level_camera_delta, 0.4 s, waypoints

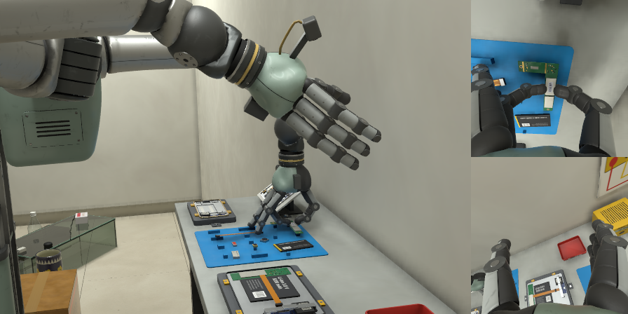R 149 110 767, 85 50 15, -2 33 -95, 126, tips 0 -75 145, 23 74 147, 0 74 147, -23 74 147. L 119 432 1294, 0 100 0, 98 0 18, 9, tips 0 15 129, 23 -94 136, 0 -12 131, -23 -88 139. Base. Camera 1298, -1 20 98, 100 4 0

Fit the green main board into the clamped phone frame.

R500500500500500500500 L462471538500500500491t500497498i500500500m500506497r500502502 B500500500
